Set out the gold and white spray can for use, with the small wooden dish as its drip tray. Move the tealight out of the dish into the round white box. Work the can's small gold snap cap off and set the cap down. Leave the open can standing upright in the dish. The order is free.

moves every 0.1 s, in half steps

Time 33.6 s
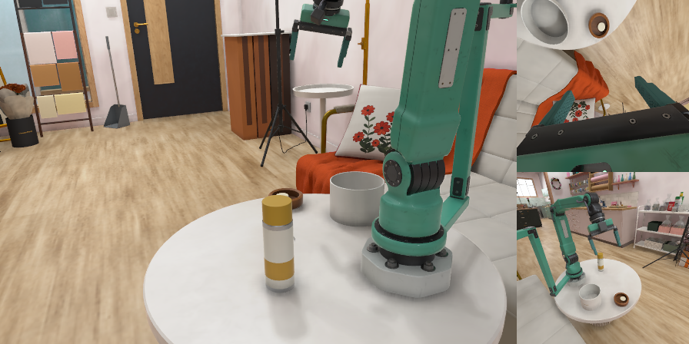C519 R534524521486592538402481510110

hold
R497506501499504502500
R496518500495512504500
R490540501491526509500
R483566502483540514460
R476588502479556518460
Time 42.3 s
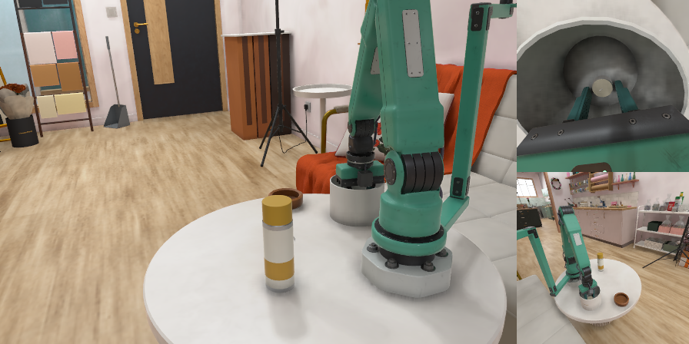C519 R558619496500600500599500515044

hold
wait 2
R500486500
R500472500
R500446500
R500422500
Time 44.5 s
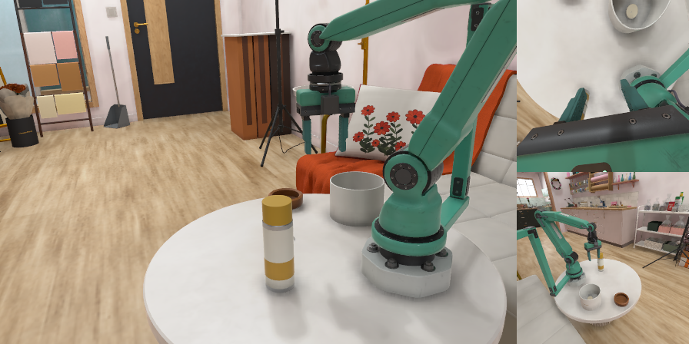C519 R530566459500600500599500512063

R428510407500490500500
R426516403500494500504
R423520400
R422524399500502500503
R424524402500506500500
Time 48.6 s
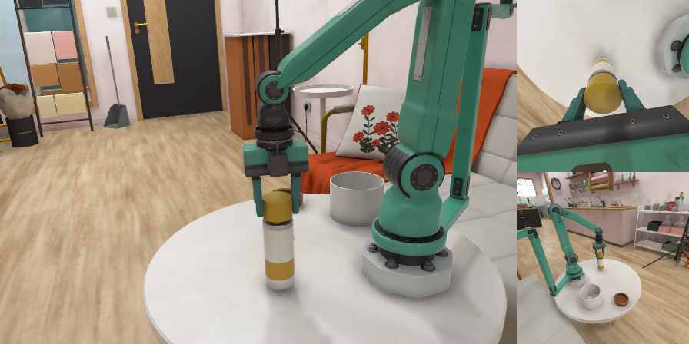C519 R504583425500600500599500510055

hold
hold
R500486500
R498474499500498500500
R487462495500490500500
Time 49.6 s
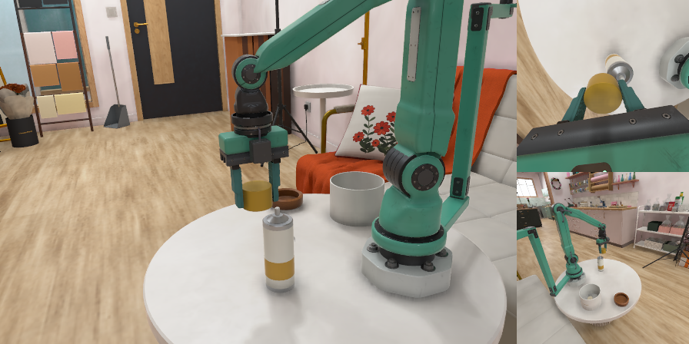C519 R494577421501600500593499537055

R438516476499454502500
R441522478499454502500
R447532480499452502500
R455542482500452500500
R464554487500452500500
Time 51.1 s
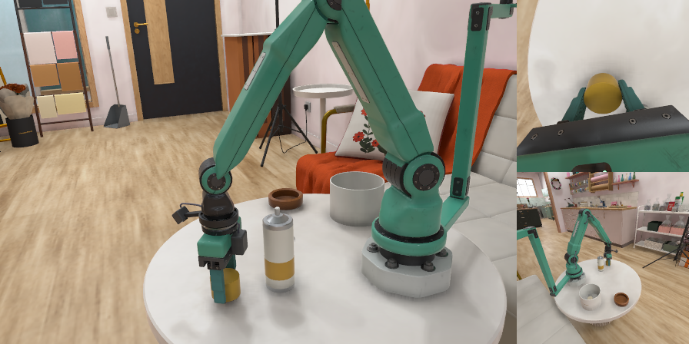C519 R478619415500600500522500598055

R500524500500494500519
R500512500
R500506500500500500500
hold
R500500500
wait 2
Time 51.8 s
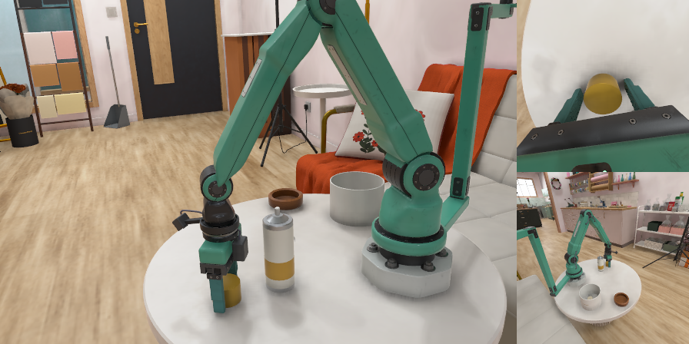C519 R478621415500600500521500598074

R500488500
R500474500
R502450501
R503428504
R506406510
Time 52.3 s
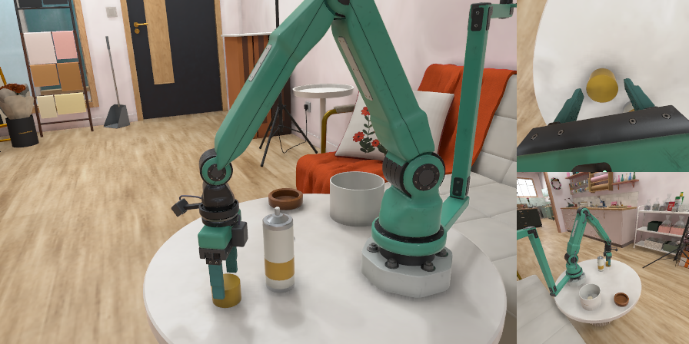C519 R479612416500600500521500598074

R509396517499498502500
R515388522
R522386526500496504503
R534388529500492504500
R548396529500486504504
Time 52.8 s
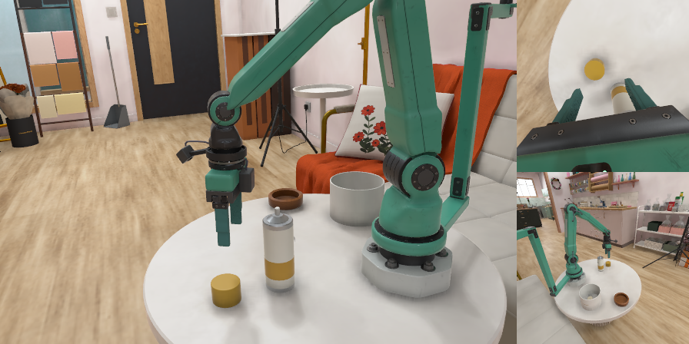C519 R483588421497600500518501598078

R568412527501476507500
R584430522501470510500
R591454517501466510500
R585474511502468508500
R565490507502474505500
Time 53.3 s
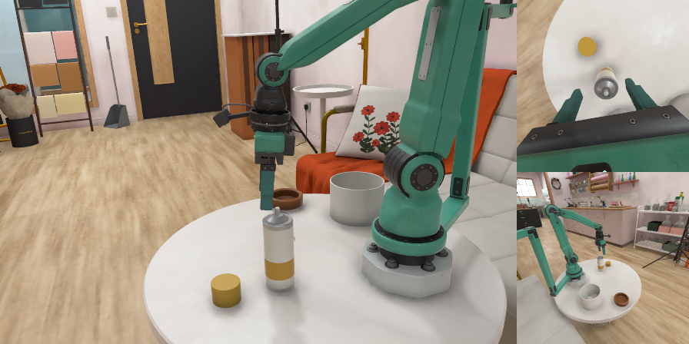C519 R500576425490600499496501600078

R545498505503482504503
hold
R511500501500496500500
hold
hold
hold
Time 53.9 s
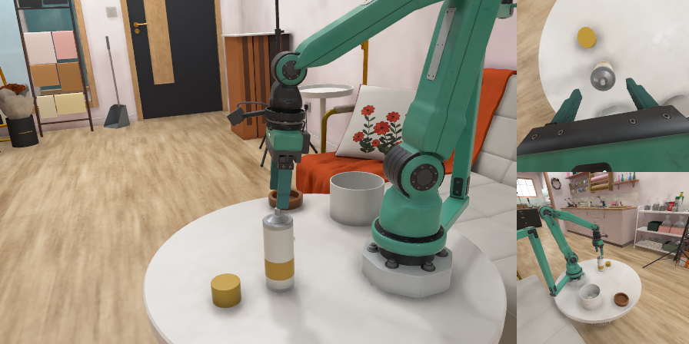C519 R505576425489599499490500599081

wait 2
R498510499
R498524499500500500496
R498544499
R497562501
R497572501
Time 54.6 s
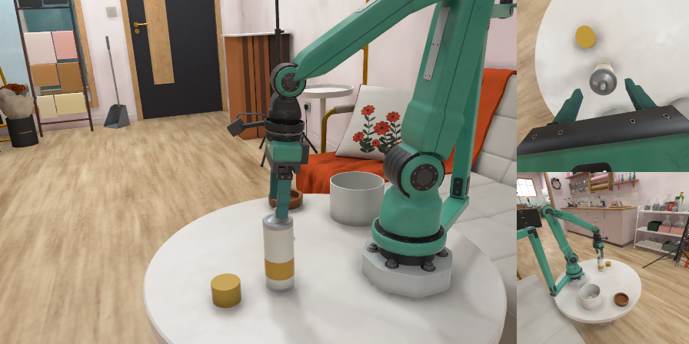C519 R504582425489599499490500599077

R496574500500500500496
R496564500
R498550499
R498536499
R500526500
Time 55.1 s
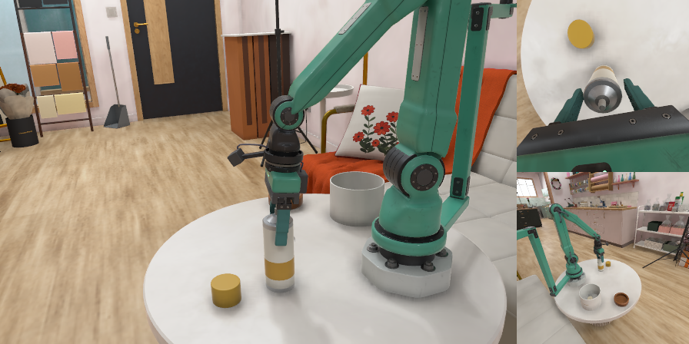C519 R504595425490599499490500599073

hold
R500506500
hold
R500500500500500500496
hold
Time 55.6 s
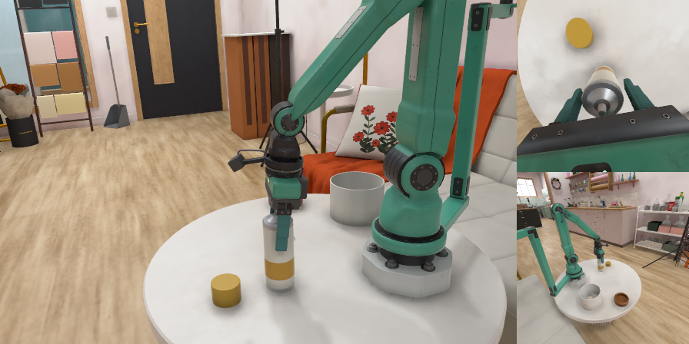C519 R504597425489599499490500599072

hold
R500500500500500500496
hold
R500500500500500500496
hold
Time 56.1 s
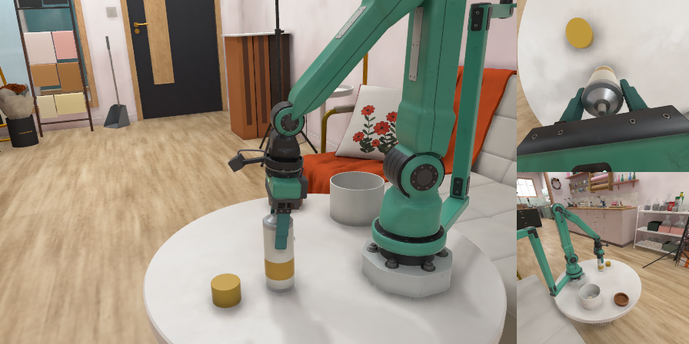C519 R504597425489599499490500599061

R500500500500500500496
hold
R500500500500500500496
hold
R500500500500500500496
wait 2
R500488500
R499474502
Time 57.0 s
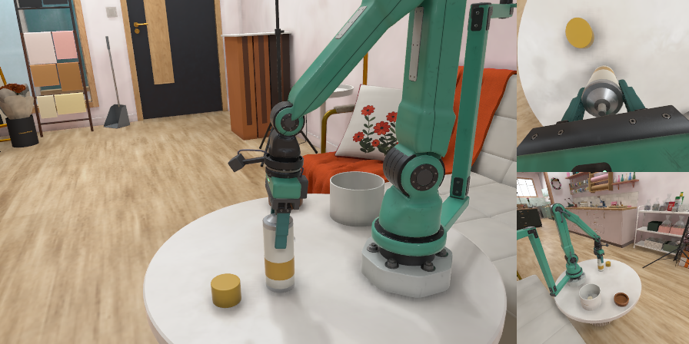C519 R504597425490599499490500599057

R498446508499504502500
R498428520499510502500
R500424546500520500500
R499434571500532500500
R500450590500540500500
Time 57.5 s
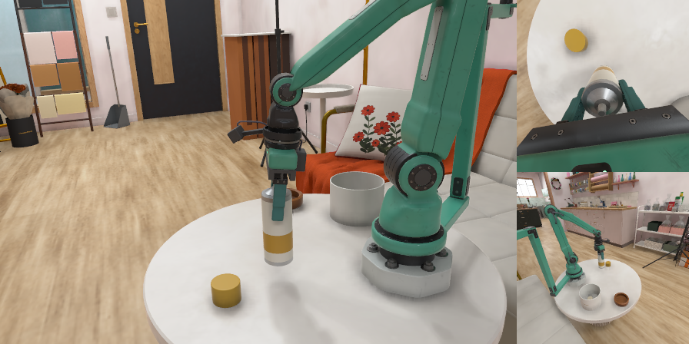C519 R504584431489599500500500600057

R499464600500544500500
R500470606500544500500
R500474610500544500500
R500474615500546500500
R501474620500546500500
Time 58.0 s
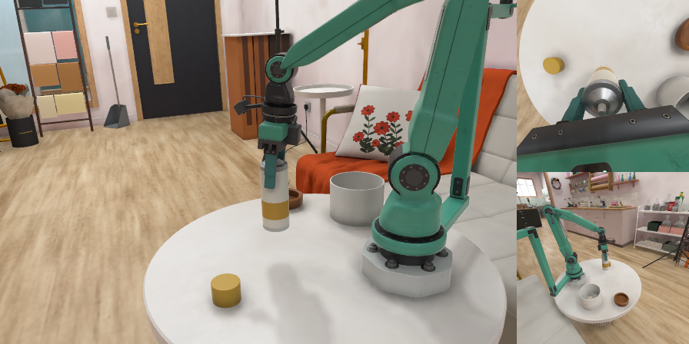C519 R503577453490599503532500595057

R502474623500544500500
R503474626502542501500
R504478628502542501500
R505482629500540500500
R510490629500538500500
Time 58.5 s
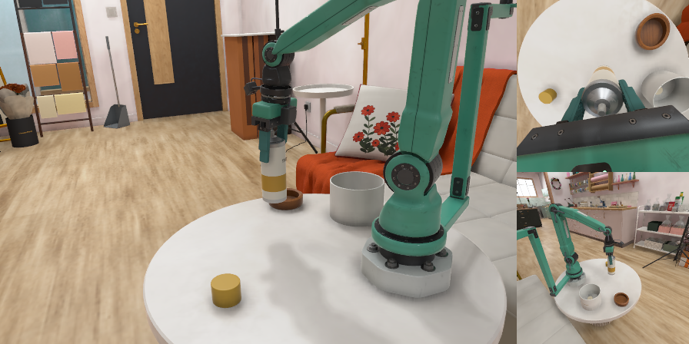C519 R504572479491599506560500580057

R513498629500534500500
R515508628502532501500
R519518625502532501500
R524532621502530501500
R529546615500528500500
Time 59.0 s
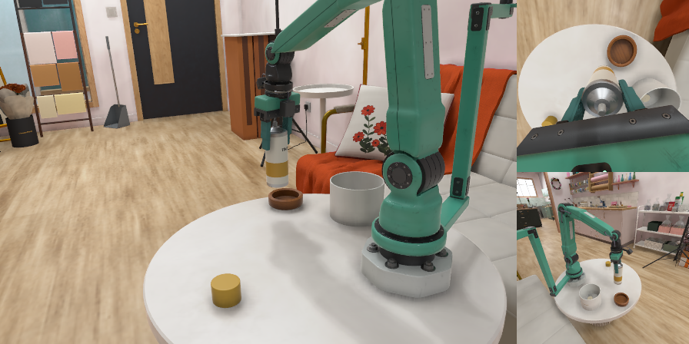C519 R507574505493599508577500563057

R531554604500524500500
R528556589500520500500
R519550564500514500500
R512540539502508501500
R505524519502504501500
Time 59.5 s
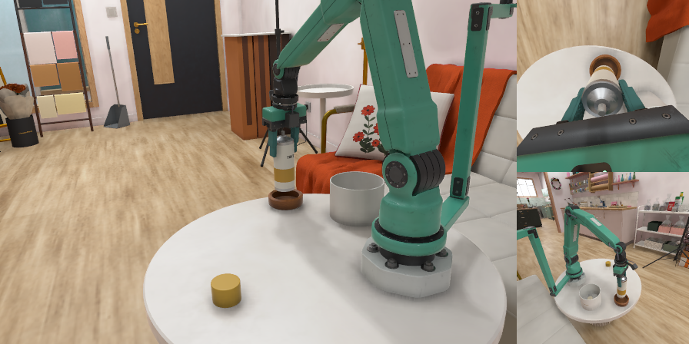C519 R512585523494599509585500552057

hold
hold
hold
R500508500
R500516500
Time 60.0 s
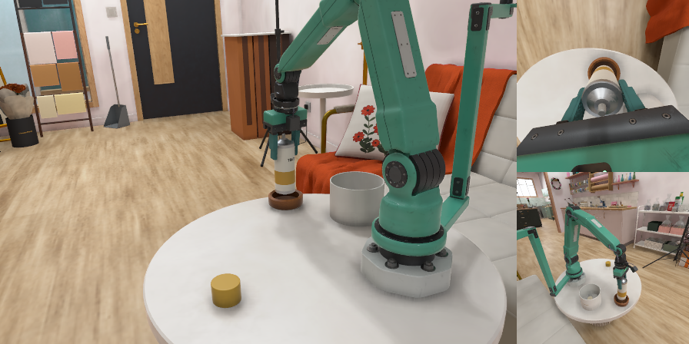C519 R512587524494599510586500552057

R500528500
R500534500
R500532500
R500524500
R500514500
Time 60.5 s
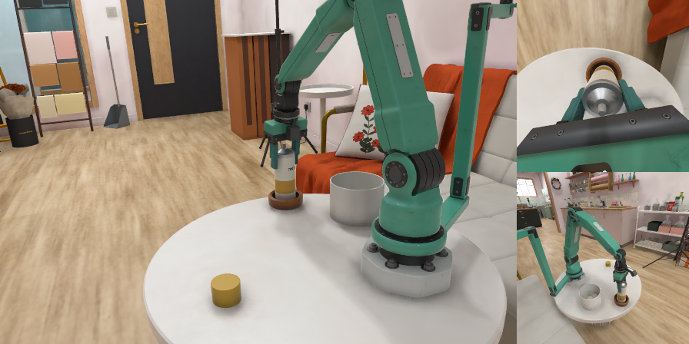C519 R512594524494599510586500552057

R500510500
hold
hold
hold
R500502500500500500525
hold
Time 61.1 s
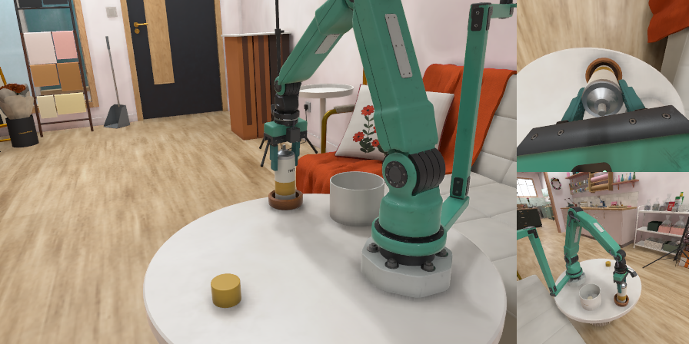C519 R512595524494599510586500552067

hold
hold
R501496498
R501486498
R501464498
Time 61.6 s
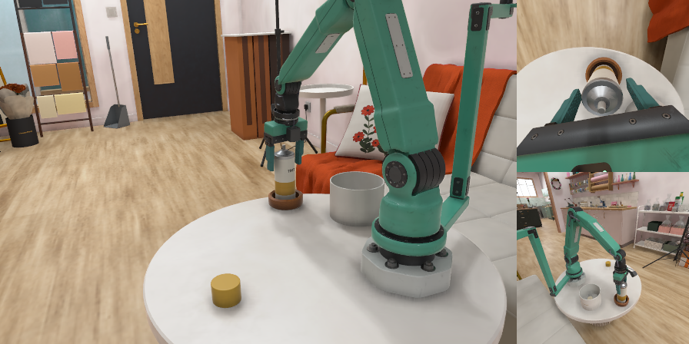C519 R512594523494599510586500552082

R501440498
R502416497
R503400495
R503394495
R503398495
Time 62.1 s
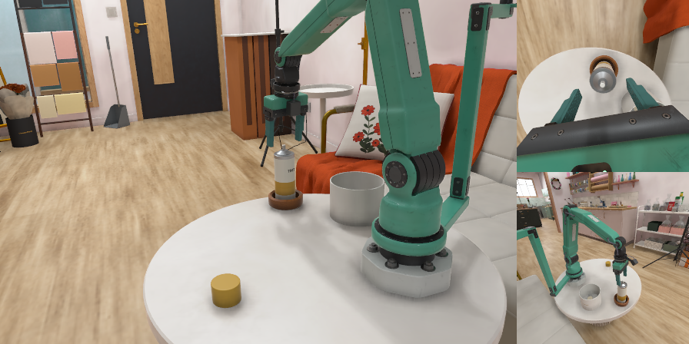C519 R513575523494599510586500552082

R502416497
R502438497
R501464498
R501482498
hold
